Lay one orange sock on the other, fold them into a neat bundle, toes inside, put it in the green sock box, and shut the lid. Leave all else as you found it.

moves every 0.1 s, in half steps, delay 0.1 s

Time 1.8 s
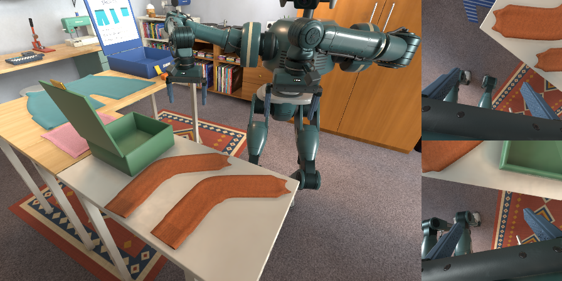C535 R477587435500600501401500516110e460532508 L553578390500600500401500516110e624537410

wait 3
R498502501499500498500
R495504503498498497500
R495504503499496496500e498510508
R496506505499496496500e500506507
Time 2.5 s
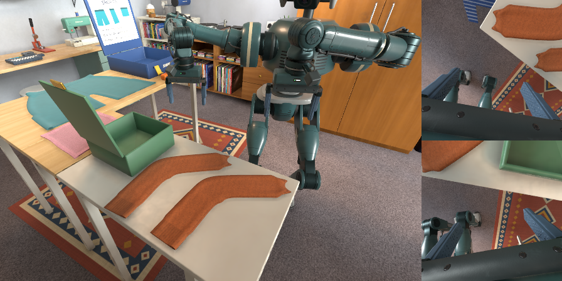C535 R476587435501600500401501516110e460534509 L553578390500600500401500516110e624537410

R496506505498496494500
R496508505497494492500
R498512504497492492500
R501514502497490492500
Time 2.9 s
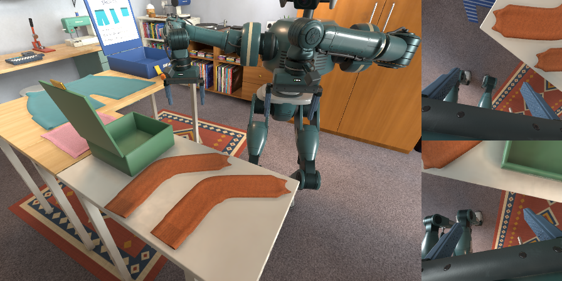C535 R475589436506600499401506512110e459537511 L553578390500600500401500516110e624537410

R503514501498488489500e495532503
R505514497498486489500e493542497
R512516492495482489500e494542494
R517518489495480489500e496538491
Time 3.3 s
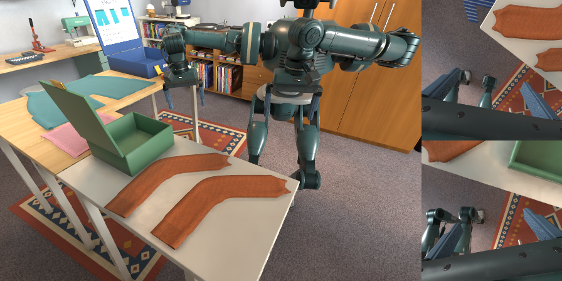C535 R476592436513599497401513503110e458544511 L553578390500600500401500516110e624537410

R521516484495478489500
R524516482495474489500e498540479
R529512479494472492500e498534472 Le498498501
R533508474494470492500e496528464
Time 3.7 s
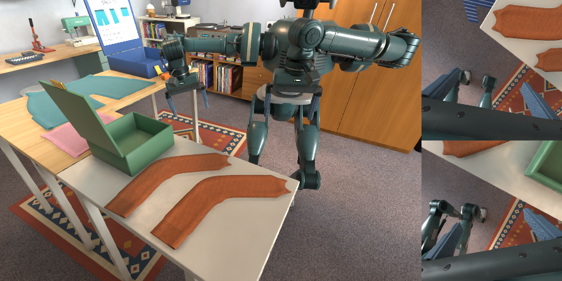C535 R480595433522597497403521486110e458553508 L553578390500600500401500516110e624537410

R538504467493464493500e498524453
R538502467494462494500e500520452
R540498469494464499500e501514451
R538494467494462502500e504508447
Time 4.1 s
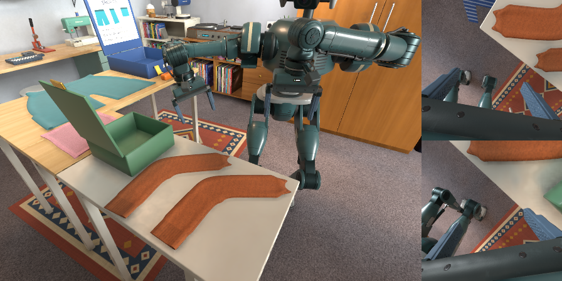C535 R487597427528596499411525462110e457558500 L553578390500600499401500516110e624537410

R538490467492460503500e505500446
R534486468493462504500e505486449
R532482469496462508500e506478448
R529478471495462511500e509478448
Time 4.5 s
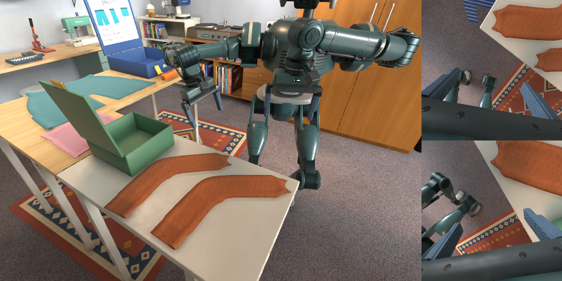C535 R496595420526597502426521437110e458558488 L553578390500600499401500516110e624537410

R524478475496464512500e510472450
R518476476495466515500e512464456 Le500498500
R515472478497468517500e514460460
R511470481498472518500e515458464
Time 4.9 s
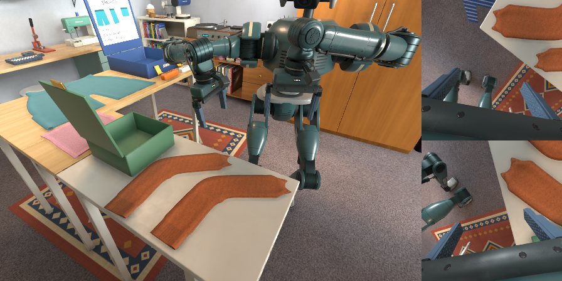C535 R501590414516599505444513418110e461552478 L553578390500600500401500516110e624537410

R506472484499474517500e515454471
R502472484499476517500e513458477
R498470487498480516500e514458481
R496472491498482516500e513460487
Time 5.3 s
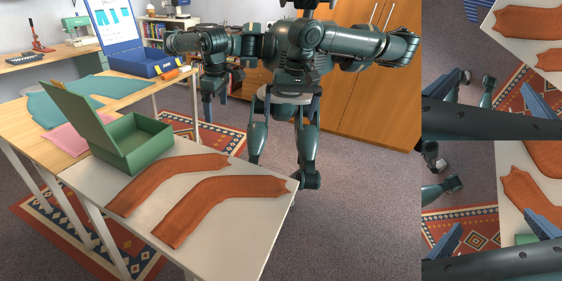C535 R502584411502600506460506408110e464542471 L553578390500600500401500516110e624537410

R494474492498484516500e512464490
R494476494500488514500e512468490
R494480494501490512500e512470492
R495482496499492510500e509476496
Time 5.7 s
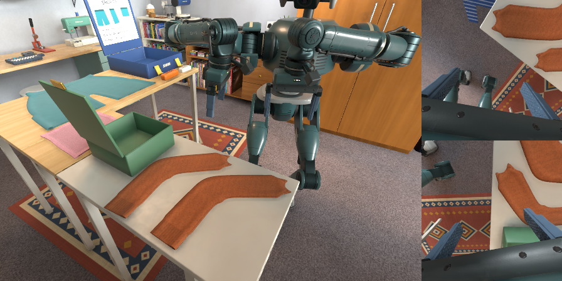C535 R501578409490599505471502404110e467534468 L553578390500600500401500516110e624537410

R495486496500494507500e508482497
R496490498499496506500e505488497
Re502494499
R500498500
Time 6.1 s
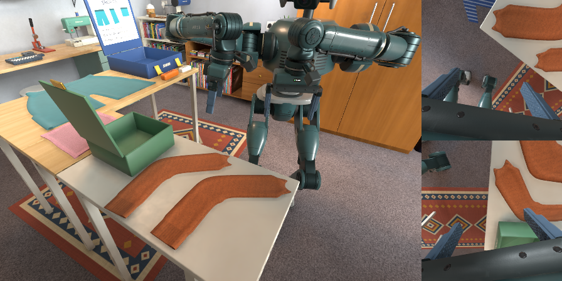C535 R500575408484599504476500403110e468530468 L553578390500600500401500516110e624537410

hold
hold
R500500500501500502500
B504500497
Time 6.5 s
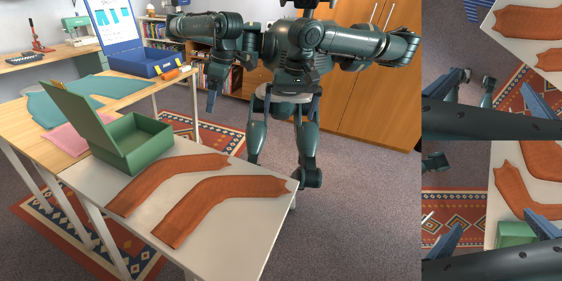C535 R500575408483599504476500403110e468530468 L553578390500600500401500516110e624537410

B514499491
B529497482
B542495474
B552494467
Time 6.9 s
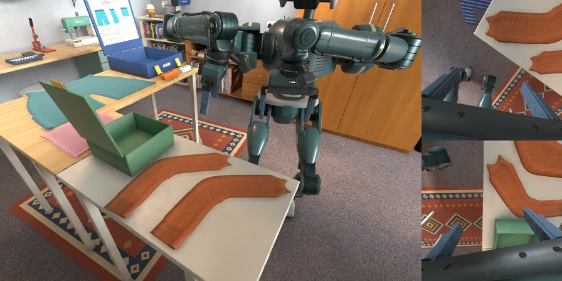C535 R495575404483598505472500404110e466530465 L547578383500600499402500520110e620537403

B558493463
B561493462
B559493463
B554494466
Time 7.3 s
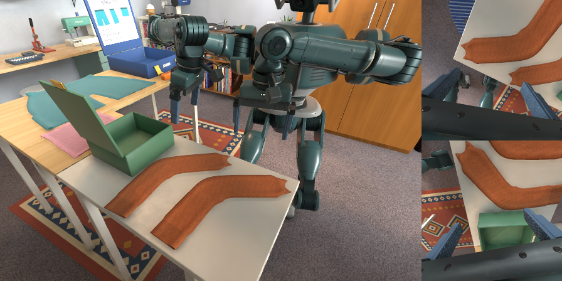C535 R477575391484598507462500408110e455530456 L527578365500600500405500531110e602537378

B545495471
B533496479
B519497488
hold
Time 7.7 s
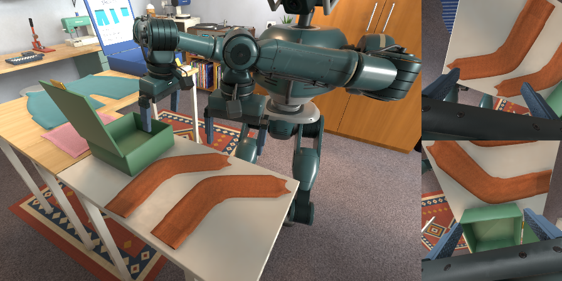C535 R463575383484598508455500411110e446530449 L511578353500600500407500538110e585537358

hold
hold
hold
hold
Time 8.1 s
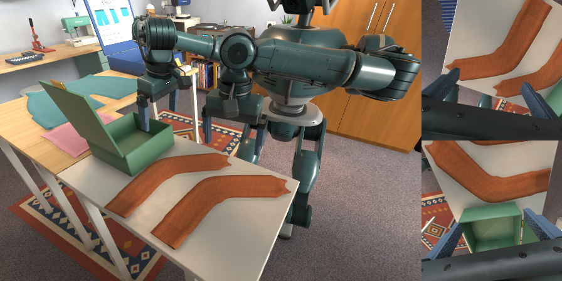C535 R463575384484598508455500411110e445530448 L510578354500600500408500538110e584537357

hold
R492512481502500503492 L497508517500494500492
R484524461503500505478 L493520533500486500478
R476536442506500508500 L489530548500480500500
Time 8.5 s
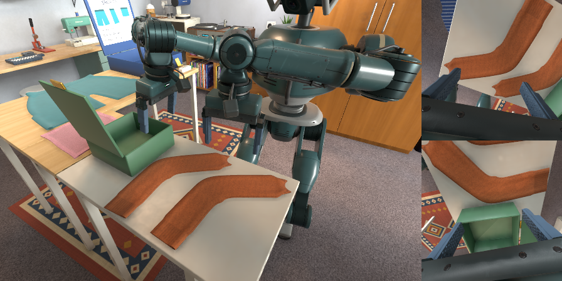C535 R461577381483598509455500411100e445530447 L510579356500600500406500535102e584537357

R472542432505500511479 L486534559500476500477
R470544426505500511500 L485536565500474500500
R468544426505500511482e532510429 L485536565500474500482
R468546426505500511500e538512427 L487536564502474499500
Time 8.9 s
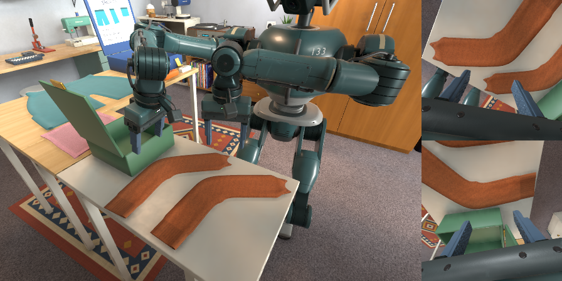C535 R455585366476596513454501411071e450532433 L507586368500600499402500518071e581540358

R469544427503500512481 L488534561502474499482
R474538438503500512500 L489530548500474500500
R477532451505498511487 L491526537500474500487
R477534458504498509500 L493530536500478500500
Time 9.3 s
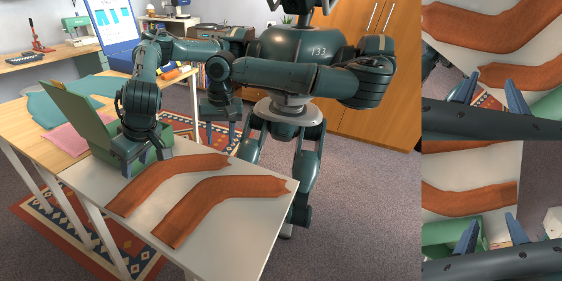C535 R449594352468593517454501411043e458536418 L504593380500600500400500499044e576543361

R477542462503500508500 L491540537500484500500
R471556471 L492556534501490502500
R470564479 L493568529
R474560493 L495562518
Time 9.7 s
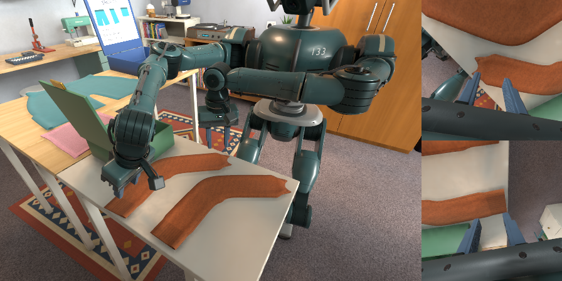C535 R443604345464591519454501411040e465543409 L502604387500600500401500488040e573547363

R482544502 L498548508
R488524503 L501526502
R496508501
hold
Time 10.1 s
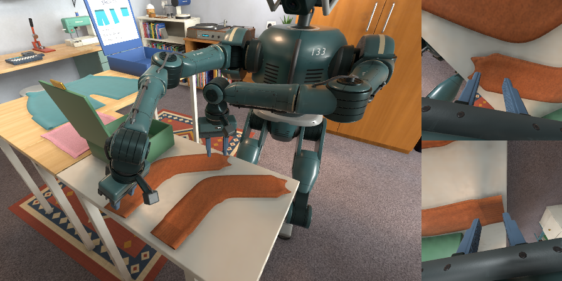C535 R440612345464592519454500411040e466549408 L502612389500600500401500488040e572552364

hold
R498502501 L500502500
R494516502 L500518500
R489532505501500502500 L500534500
R489532505 L499534498
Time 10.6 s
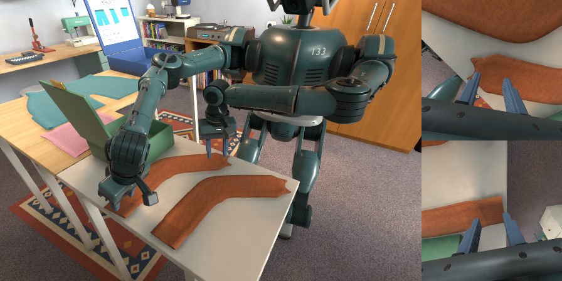C535 R440613345464592518454500411040e466549408 L502614389500600500401500488040e572553364

R491524504 L499526498
R495514503 L500516500499502498500
R497510502 L500510500
R497506502 L500506500500500500500
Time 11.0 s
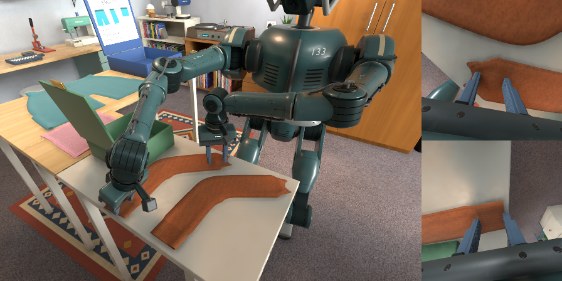C535 R438618346463591519454500411040e465552408 L502620389500600500401500489040e572556364

L500506500
hold
R498508501500500500492 L500506500502500499492
R501508504 L496506501
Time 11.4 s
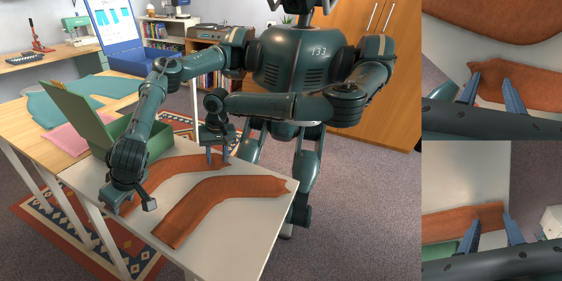C535 R437619346463591518454500411040e465552408 L502620389500600500401500488040e572556364

R503506508500500500490 L493506500500500500490
R504506509502500499492 L490506499499500498492
R504508509502500499490 L490506499501500497490
R504508509502500499492 L490506499
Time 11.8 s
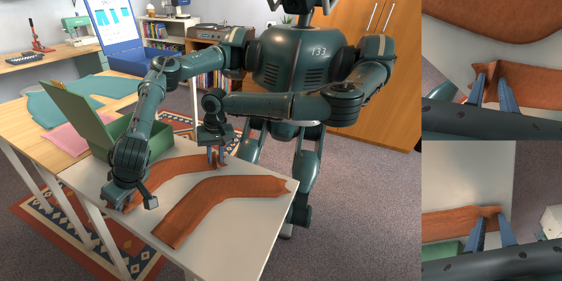C535 R438619347463591518455499411020e464552410 L500620389500600499401500488020e571556365

R504508509502500499490 L492506498500500500491
R505508511 L490506499
R505508511502500499495 L490506499
R503508512502500499495 L490506499502500499495
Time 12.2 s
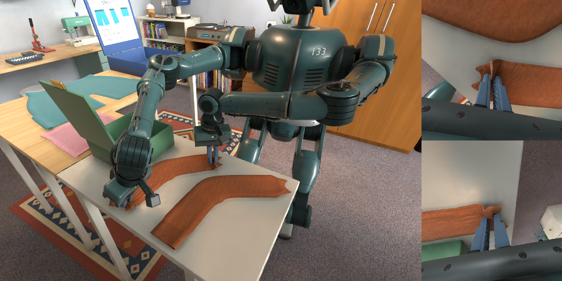C535 R439619349463591518455499411006e462551411 L498620388500600499401500488007e569556366

R502508511 L490506499
hold
hold
R501508502502500499490
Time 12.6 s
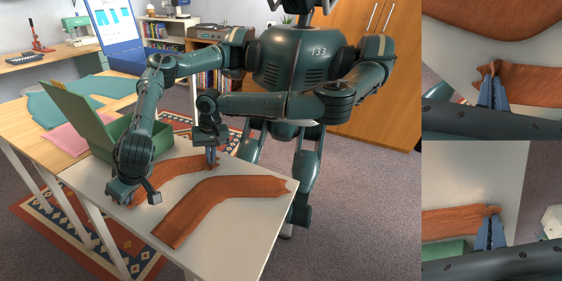C535 R439619350463591518455499411004e461551413 L497620388501600500401501488004e568557368

hold
hold
R506486501 L502484496
R512464499 L510460493
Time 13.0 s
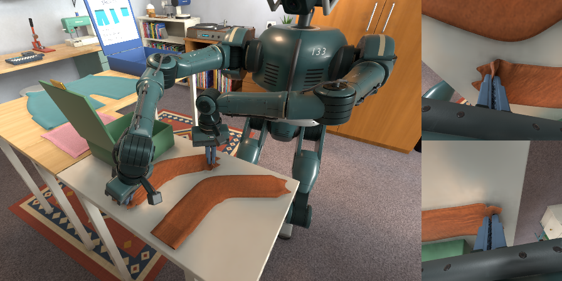C535 R439619350463591518455499411003e461551413 L497620388501600500401501488004e568557368

R518442495 L519438490
R526434495501502497500 L530430487
R534434497498504494500 L539434486498500501500
R540442500496504491500 L546442486500502500500
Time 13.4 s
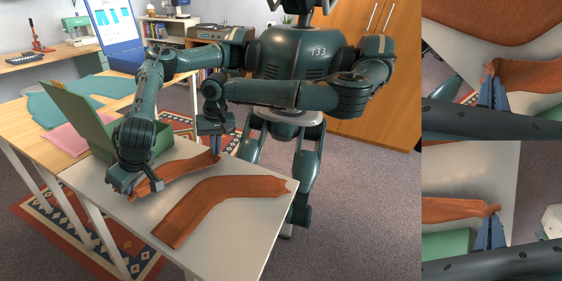C535 R444607349465592519454500411003e461546413 L502606386500600500401500488004e572550364

R546454501493506486500e493474514 L553454486500506500500
R550462500488510479500e489476519 L559464488500510500500
R556468501486512476500 L564470489500512500500
R557472503486510476500 L569472488501510497500
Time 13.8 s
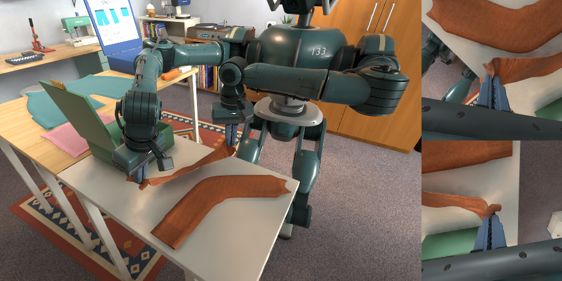C535 R454597349477596514449500414003e459540416 L514597383499600500400499494004e582545357

R553478504488508479500 L564476489501508497500
R540482502489508483500 L551482490500508500500
R523490502 L528490496
hold
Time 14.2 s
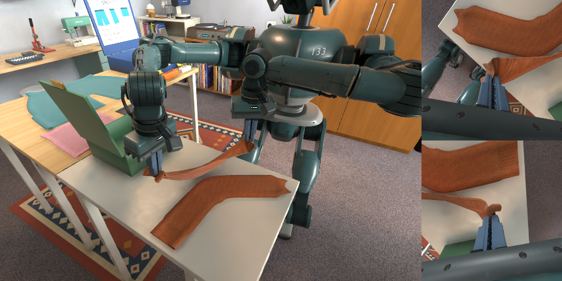C535 R464592350491599506444500417003e456539420 L526592381499600500400499500004e593542351

R502500499502500499500 L500500500
hold
hold
hold
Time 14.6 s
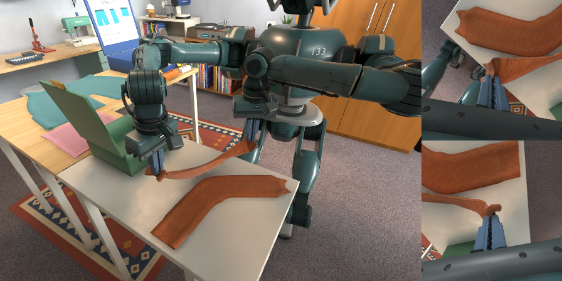C535 R465592350492599507444501417003e456539420 L526592381500600500400500500004e594542351

hold
hold
hold
R508510483 L508510483
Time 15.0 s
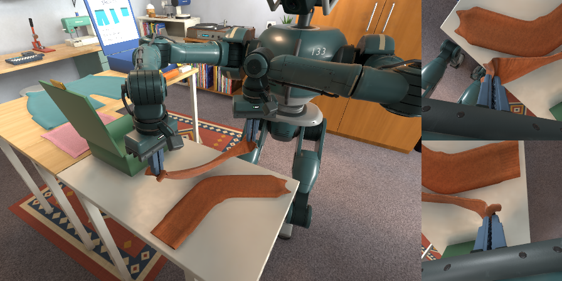C535 R465592350492599507444501417003e456539420 L526592381500600500400500500004e594542351

R516518466498500501500 L517520465
R525530450 L526530449
R529540445 L530538444
R529548445 L529548445
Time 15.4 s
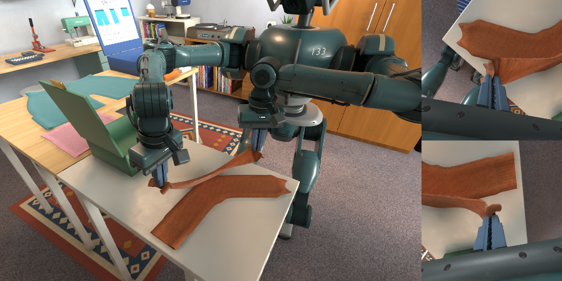C535 R469597342491599506444500417003e460541414 L530597373500600500400500500004e600544349

R525554450 L526554452
R521558460e542526465 L520558461
R518560469 L515558468
R512556478 L510556479
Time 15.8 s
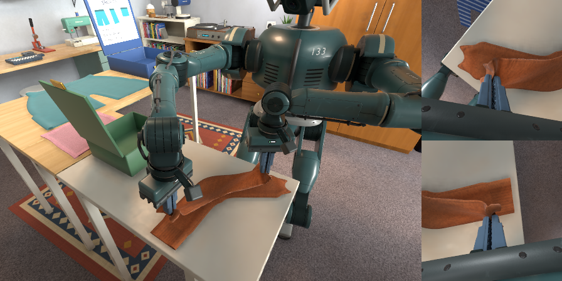C535 R474608332491599506444500417003e470547404 L536609364500600500400500500004e608551346

R506552487 L508552487
R503540493 L504540492500500500500
R502528496500500500510 L502528496500500500510
R498516494500500500508 L504514499500500500508
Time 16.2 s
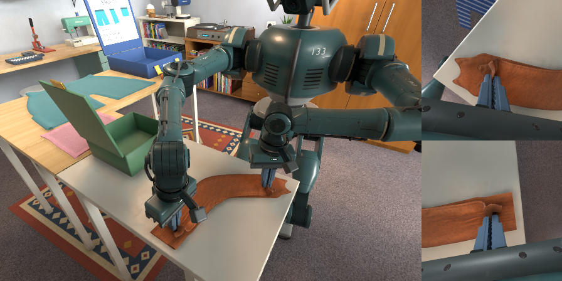C535 R475618330491599506444500417005e475553401 L537619361500600500400500500005e610556346

R494506492500500500513 L510506501500500500513
R492506491 L514506500
R491506489500500500520 L514504500502500499518
R493504490 L514504500
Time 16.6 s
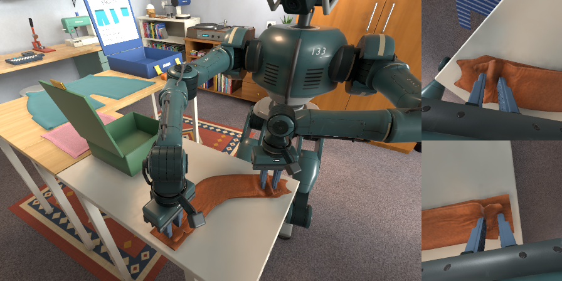C535 R474619328491599505444500417026e478555399 L539619361500600500400500500026e612557346

R493504490500500500514 L514504500500500500514
R493504490 L514504500
R493506490 L514504500
L510504501501500497500
